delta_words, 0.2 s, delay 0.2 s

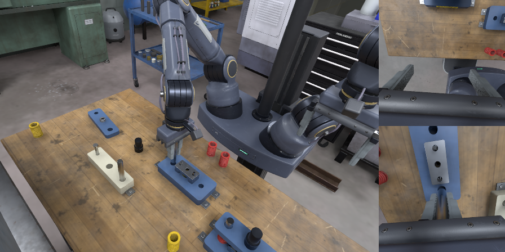R 3 558 521, 0 100 -1, -71 -1 -70, 19. L 346 346 380, 0 100 0, -70 0 71, 110. Base. Camera 636, 6 64 76, 100 -9 0

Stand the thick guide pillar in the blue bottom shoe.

R down 19 close 19 L right 0 tipaway 0 B500500500
